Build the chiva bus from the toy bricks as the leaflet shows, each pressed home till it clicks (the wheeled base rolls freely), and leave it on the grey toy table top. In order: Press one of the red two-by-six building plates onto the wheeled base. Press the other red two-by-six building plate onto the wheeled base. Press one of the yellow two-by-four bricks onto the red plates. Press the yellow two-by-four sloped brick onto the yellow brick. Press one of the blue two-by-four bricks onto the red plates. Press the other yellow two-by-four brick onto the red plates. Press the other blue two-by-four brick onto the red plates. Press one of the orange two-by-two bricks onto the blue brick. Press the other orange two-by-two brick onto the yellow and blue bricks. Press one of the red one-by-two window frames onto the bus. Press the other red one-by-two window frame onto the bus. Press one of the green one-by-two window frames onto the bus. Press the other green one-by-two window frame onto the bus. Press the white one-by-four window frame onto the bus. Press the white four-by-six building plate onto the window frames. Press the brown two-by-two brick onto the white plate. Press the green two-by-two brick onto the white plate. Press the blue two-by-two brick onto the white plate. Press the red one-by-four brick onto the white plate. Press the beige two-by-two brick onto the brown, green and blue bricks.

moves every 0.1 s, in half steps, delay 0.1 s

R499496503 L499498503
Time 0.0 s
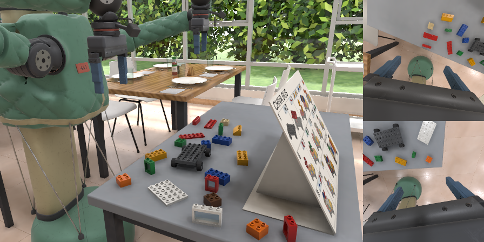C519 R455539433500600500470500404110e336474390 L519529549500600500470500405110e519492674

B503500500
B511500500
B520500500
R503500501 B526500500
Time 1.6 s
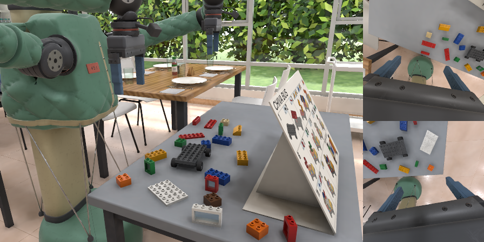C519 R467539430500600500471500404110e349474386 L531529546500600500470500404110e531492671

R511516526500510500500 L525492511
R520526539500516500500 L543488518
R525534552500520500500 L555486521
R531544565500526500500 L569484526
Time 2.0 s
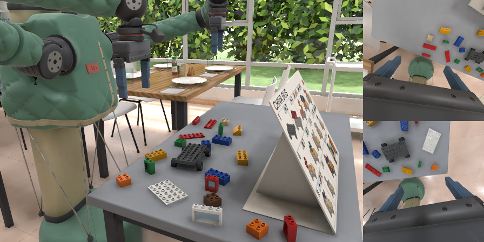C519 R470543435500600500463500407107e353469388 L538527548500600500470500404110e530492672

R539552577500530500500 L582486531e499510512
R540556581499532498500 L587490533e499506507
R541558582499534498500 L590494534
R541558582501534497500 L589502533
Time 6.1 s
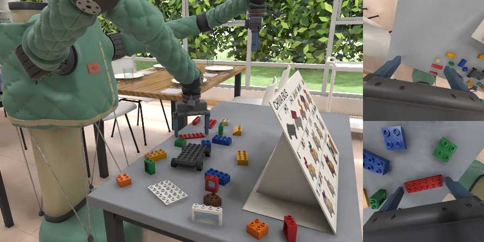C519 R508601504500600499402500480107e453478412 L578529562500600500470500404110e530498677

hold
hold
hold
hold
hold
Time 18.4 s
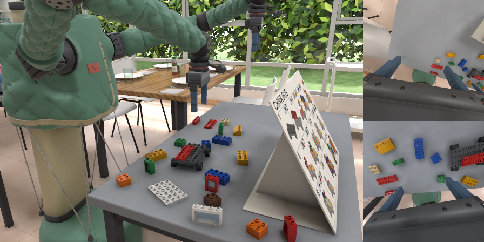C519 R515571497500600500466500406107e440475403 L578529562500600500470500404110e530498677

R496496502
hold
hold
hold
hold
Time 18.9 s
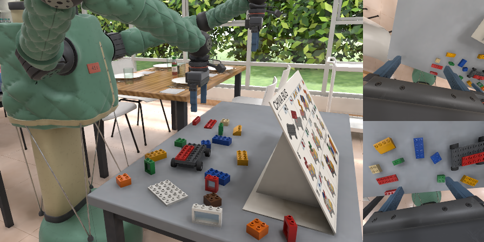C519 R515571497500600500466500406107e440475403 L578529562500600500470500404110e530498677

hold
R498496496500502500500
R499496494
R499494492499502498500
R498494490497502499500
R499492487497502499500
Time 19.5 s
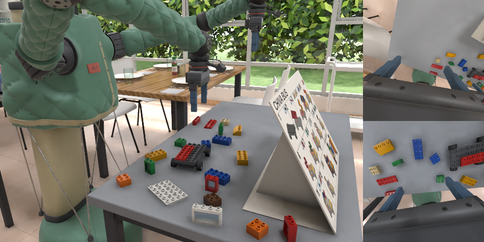C519 R515571496501600500465500406107e439475403 L578529562500600500470500404110e530498677

R500492485497504499500e502496504
R500492480497504499500e496490502
R499490478497504499500
R498488477497504497500
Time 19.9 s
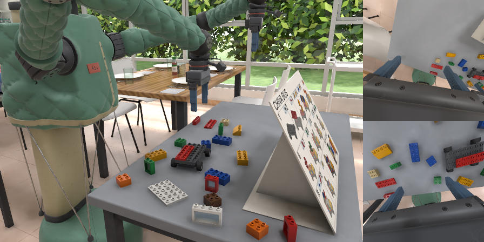C519 R515570492501600498463498407107e437473403 L578529562500600500470500404110e530498677

R499488472495506498500
R500488470495506498500e492488501
R501486467496506500500e490484502
R499484468495508498500e489486500
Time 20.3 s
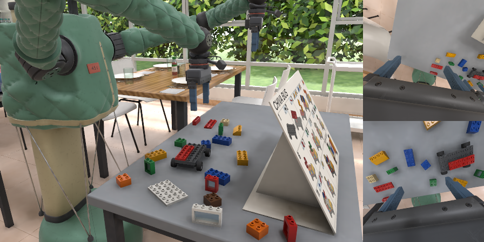C519 R515568486502600495459496409107e433470402 L578529562500600500470500404110e530498677

R497482464495508498500e488488499
R498482461495508498500e487486499
R498482457495510498500e485486500
R496480456495510498500e482486499
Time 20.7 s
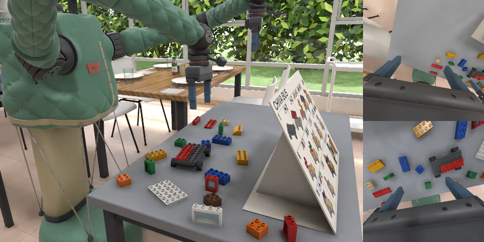C519 R515565479503600491454493412107e428466401 L578529562500600500470500404110e530497677

R495478454495510498500e479486498
R494476452494510496500e480486500
R492476449492512497500e478484499
R492474449492512497500e478482501
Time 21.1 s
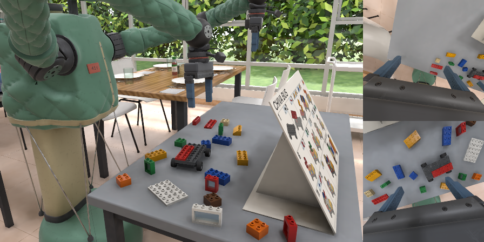C519 R515561469504599487447491416107e421462400 L578529562500600500470500404110e530498677

R492474447494512496500e476482500
R489472446494512496500e473482499
R487472442494514496500e471484500
R485470441494514496500e470484500
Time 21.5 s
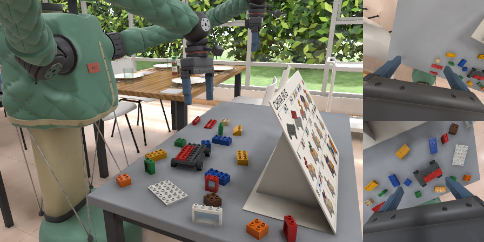C519 R513556457505598482440489421107e413458400 L578529562500600500470500404110e530497677

R485470441495514498500e470484500
R482468440495514498500e470484500
R479470439494516496500e467486499
R479468437494516496500e464486498
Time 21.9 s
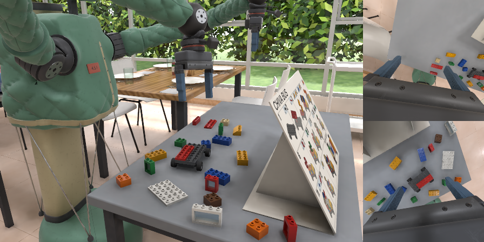C519 R510550445505598478432488428107e404454399 L578529562500600500470500404110e530498677

R477468438494516496500e467488499
R474468437496516495500e463488501
R472466436496516495500e461488500
R467466436496518495500e461490500
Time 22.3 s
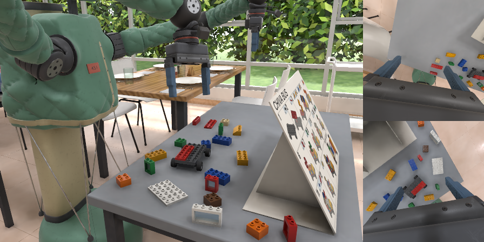C519 R505544431505597475423488437107e392452398 L578529562500600500470500404110e530498677

R465468437496518495500e461492500
R463470437496518495500e461494502
R464472439497518497500e463494501
R462472440498518496500e461496500
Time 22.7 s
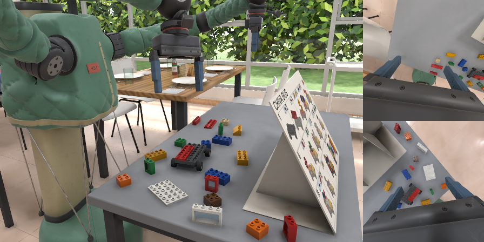C519 R498538418505596472416489448107e380450397 L578529562500600500470500404110e530498677

R460472439498518495500e458498499
R455474439498518495500e456502500
R454476442500518496500e458504499
R452478442500518496500e461504500
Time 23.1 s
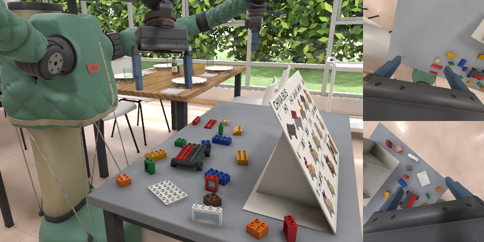C519 R490534405505595471409492459107e367451397 L578529562500600500470500404110e530498677

R453480444500518496500e461506500
R450484448500520496500e460510498
R450486448500520496500e460512498
R451488449502518495500e462514497
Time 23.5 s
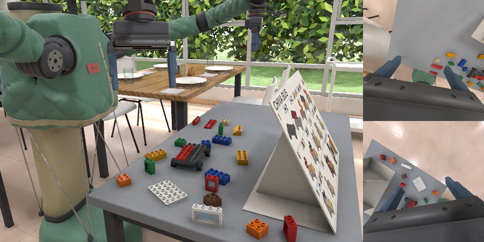C519 R480531393505596471404496472107e355454396 L578529562500600500470500404110e530498677

R450490452502516495500e463518497
R449492455502518495500e463520497
R450496457505518496500e465522496
R451500458505516496500
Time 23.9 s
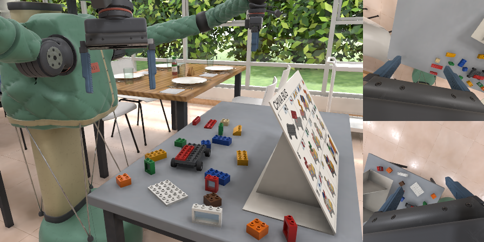C519 R471530383505596473401501484107e343458396 L578528562500600500470500404110e530498677

R452502460505516496500
R454506466505516496500
R457508467505516496500e472534491
R458512470505514496500e477540488
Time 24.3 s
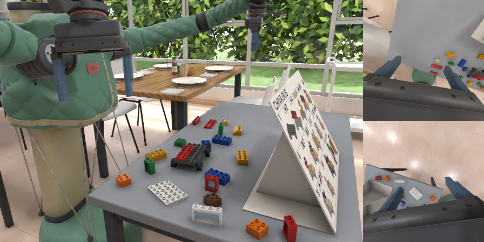C519 R461531374505597476400504495107e333464395 L578529562500600500470500404110e530498677

R461514471507514497500e477540488
R462516473507514497500e477544488
R465518476507514497500e483546486
R467522480507512497500e482552484
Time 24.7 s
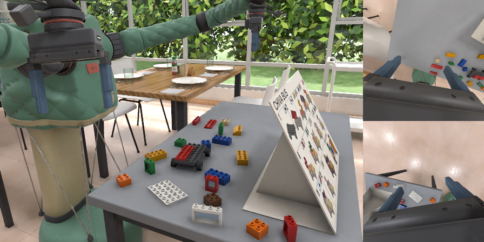C519 R453535368506598481400507506107e325472394 L578529562500600500470500404110e530498677

R470522483507512497500e485550485
R474524485507512497500e488554483
R479526487507510497500e492558482
R483524490509508496500e495558483
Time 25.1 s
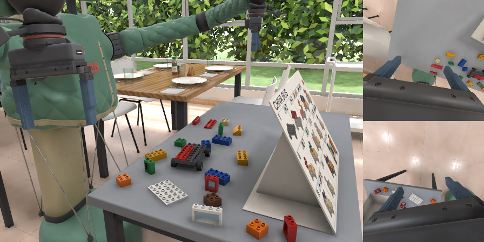C519 R448541364507599486402510515107e319481393 L578528562500600500470500404110e530498677

R485526491509508496500e499556483
R488526492508510499500e503556481
R491528495508508499500e504558481
R496530500508506499500e506562480
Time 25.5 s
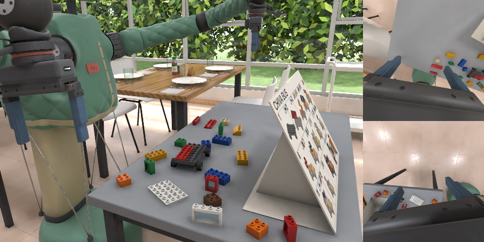C519 R445547361509599492403510522107e316490391 L578528562500600500470500404110e530498677

R498528501507506497500e507560482
R501526502508506499500e512556482
R503524503508506499500e514552483
R507526506508504499500e520548482
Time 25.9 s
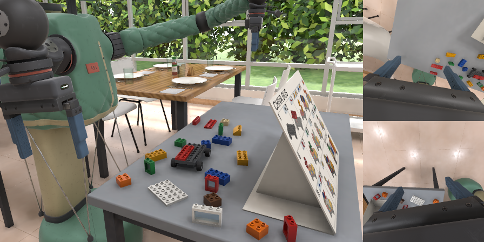C519 R445553361510599498404511526107e315500389 L578529562500600500470500404110e530498677

R510524507506504499500e519548483
R512522508506504499500e525546482
R515520509506504499500e525548482
R515520509506502499500e528542483
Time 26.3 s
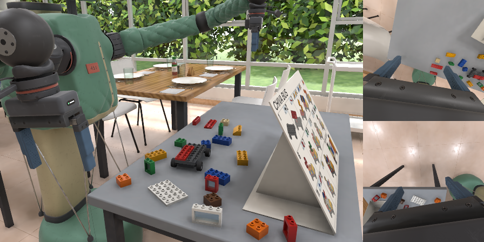C519 R448559362511599502405510530107e317508387 L578529562500600500470500404110e530498677

R517518510504502500500e528540483
R518516512504502500500e532536484
R521512513504500500500e530532484
R521514513504500500500e535528485
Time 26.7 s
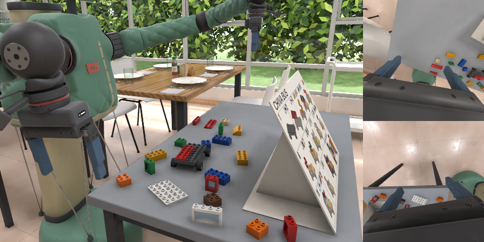C519 R452563364511599506405509531107e321516384 L578528562500600500470500404110e530498677

R524510514504500500500e535528485
R524510514504502500500e537528484
R524506514e536522486
R524504514503500501500e535518485
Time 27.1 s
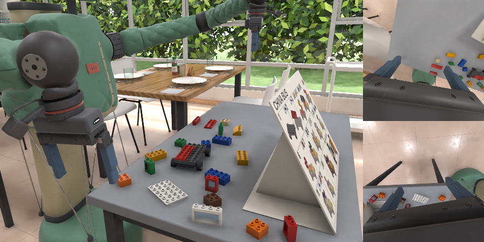C519 R457566366511599509406507532107e325521382 L578529562500600500470500404110e530498677

R524504515e539516485
R526502515e540512487
R524500515501498502500e539510485
R523498512e538508487
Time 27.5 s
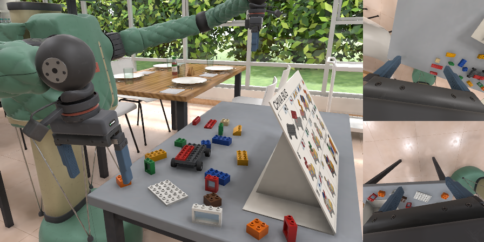C519 R462568368510599510405506532107e331523380 L578529562500600500470500404110e530498677

R523496512501500502500e539508489
R523496512
R521496513501500502500
R523494512
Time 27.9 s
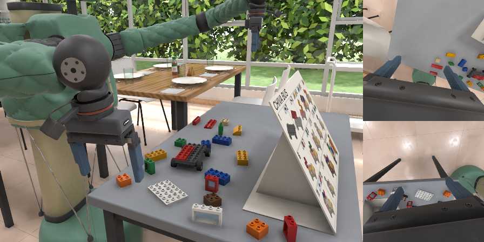C519 R467568370509599511405505532107e336525379 L578529562500600500470500404110e530498677

R523492512499498503500
R520490511
R518490512496500502500e536498493
R517488510496500502500
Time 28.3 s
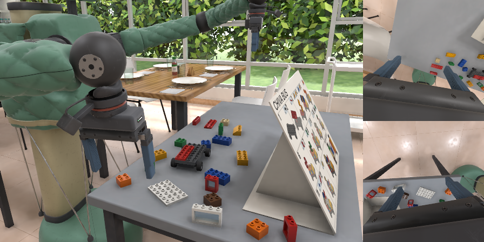C519 R472567372507599511405503531107e342525377 L578529562500600500470500404110e530498677

R517488510e534488493 Le505502487
R517488508499500503500e532488494 Le505506487
R518484507
R519482509497500503500
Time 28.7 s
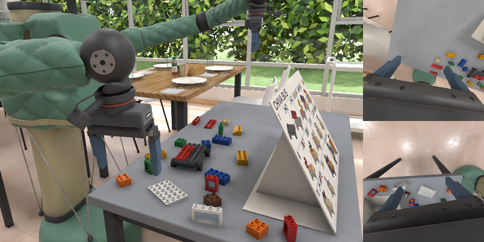C519 R475566373506599510405502531107e345524377 L578529562500600500470500404110e530498677

R519478509495500502500
R516482506e531482497
R511488506496500502500e530484498
R511484504e530480498
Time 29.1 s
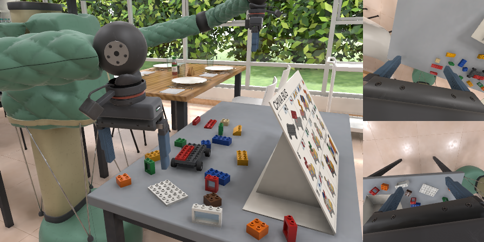C519 R479563374504600507405502531107e350522376 L578529562500600500470500404110e530498677

R509486505497500503500
R509484505
R509486505496502502500
R508486503
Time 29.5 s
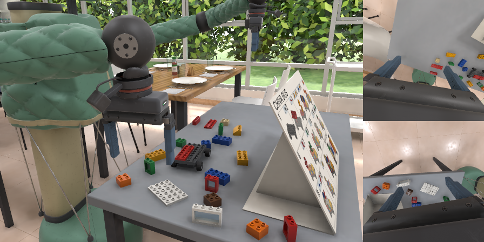C519 R481561375502600506405500531107e353519375 L578529562500600500470500404110e530498677

R506486504496500502500
R503486503e522482499
R503486503496500502500e522478499
R505486502
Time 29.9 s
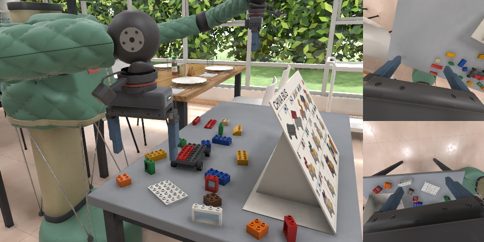C519 R482559375501600504405500531107e355518375 L578529562500600500470500404110e530498677

R504488505
R503488503498502501500
R503488501
R503488501498500501500
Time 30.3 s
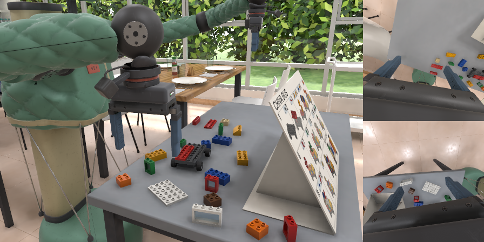C519 R483557375501600502405500532107e356516375 L578529562500600500470500404110e530498677

R501490502498500501500e515484500
R501490502
R501490502498500501500
R501494502498500501500
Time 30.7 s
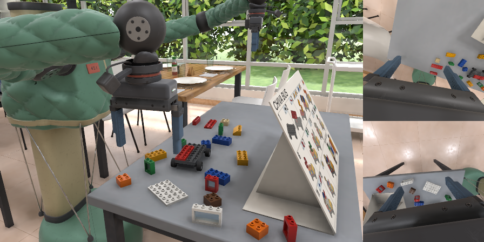C519 R484556375500600501405500532107e357514375 L578529562500600500470500404110e530498677

R501494502
hold
R499494503
hold
R499494503
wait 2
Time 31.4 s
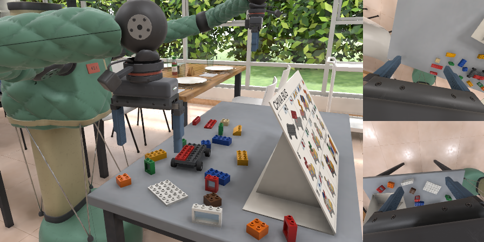C519 R484555375500600501405500532107e358513375 L578529562500600500470500404110e530498677

hold
hold
hold
R500496504
R501496506
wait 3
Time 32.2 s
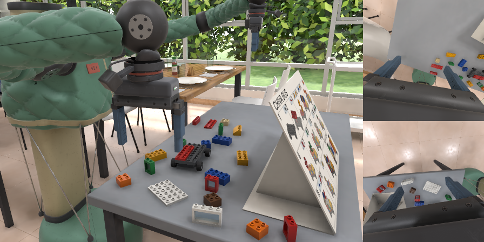C519 R485555375500600501405500532107e358513375 L578529562500600500470500404110e530498677

R490486498 L491508500500500500497
R483474492 L482520495
R475460487 L471536489
R468450482498500501500 L460548483
R461438476 L451562478500502500500e509526491
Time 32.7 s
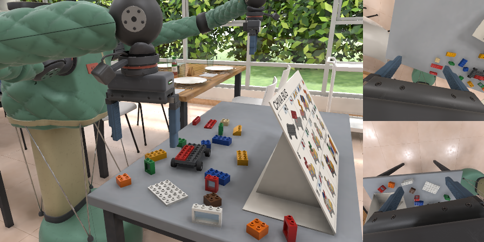C519 R482551374500600501405500532107e356514375 L575533560500600500470500404107e530499677

R454428470 L445572474e510528489
R451422469 L439578472498502501500e511530486
R449428470 L439578472498502501500
R458432475 L440576474
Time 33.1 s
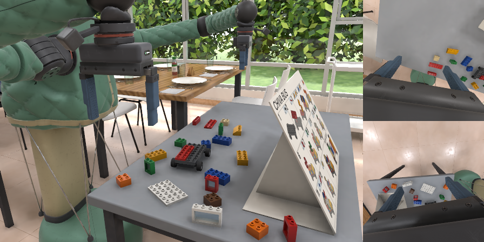C519 R473538367500600500405500532107e351515376 L564548554500600500469500405107e531505677

R463442477 L438580473500502500500
R473456484 L439578472500502500500
R480470489 L440578474e514532472
R488482497 L439578472498502501500
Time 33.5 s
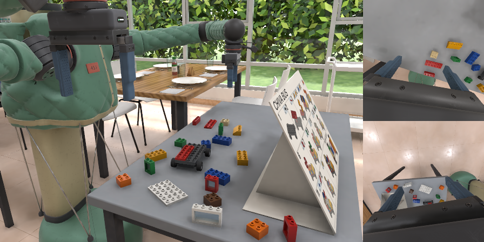C519 R466527362500600500405500532107e348516376 L551564548500600500468500405107e533512674

L439576472
L439576472500502500500
L440578474500502500500
R499496503 L448566477
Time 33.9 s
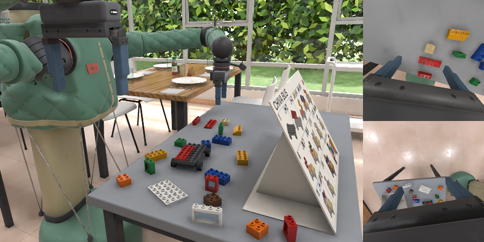C519 R464525361500600500405500532107e348516376 L539581542500600500467500406107e536519669

L456556480
L467540486500502500500
L476526491e507512477
L488512497
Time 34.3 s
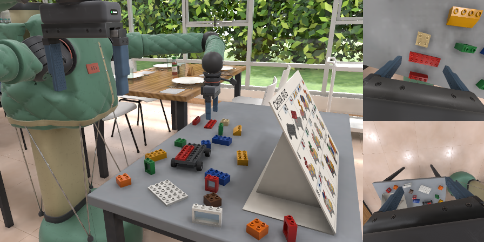C519 R464525361500600500405500532107e348516376 L530594538500600500466500406107e538525663

R499496503
hold
L499498503
hold
hold
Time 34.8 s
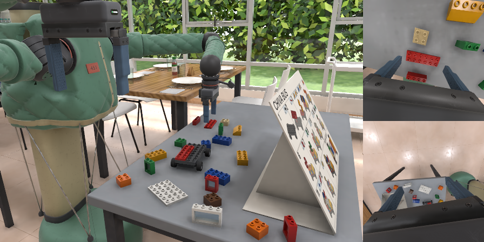C519 R464525361500600500405500532107e348516376 L528595537500600500466500406107e538525662

hold
L500498504
hold
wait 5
L499502503
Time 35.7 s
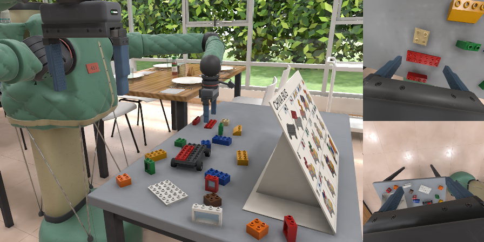C519 R464525361500600500405500532107e348516376 L529596537500600500466500406107e538525663

L502506504
L502512504
L501516502
L498518501
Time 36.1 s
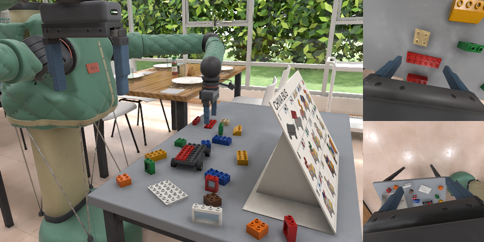C519 R464525361500600500405500532107e348516376 L529598538500600500466500406107e538526663

L501516502
L501510502
L499504503
hold
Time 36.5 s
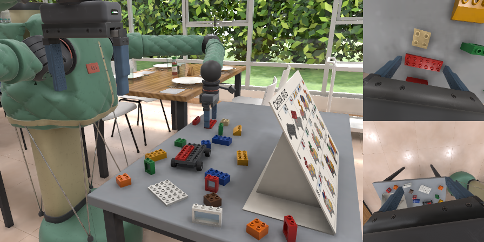C519 R464525361500600500405500532107e348516376 L529601537500600500466500406107e538528662

hold
L499496503499500498470
hold
hold
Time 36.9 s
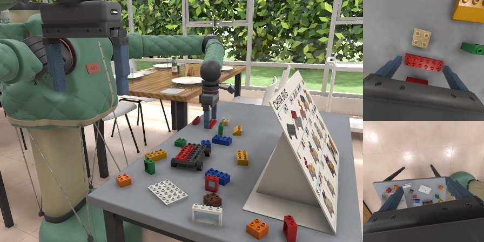C519 R464525361500600500405500532107e348516376 L529601538501600500466500406107e538528662

L500498500
hold
hold
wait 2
L499486503
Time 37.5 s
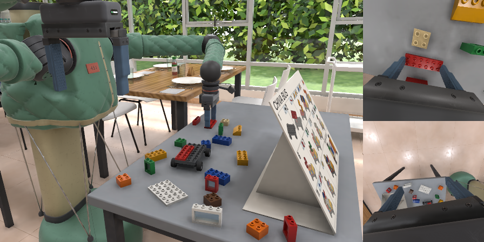C519 R464525361500600500405500532107e348516376 L529601537501600500466500406088e538528662

L497474497
L491466471
L484468439
L480472417500498500500e522492407
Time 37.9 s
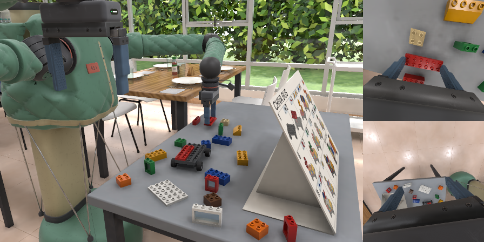C519 R464525362500600500405500532107e348516376 L528596533501600500466500406088e539527660

L477472405e520492397
L474474398e517490390
L473476396498500501500
L474478391
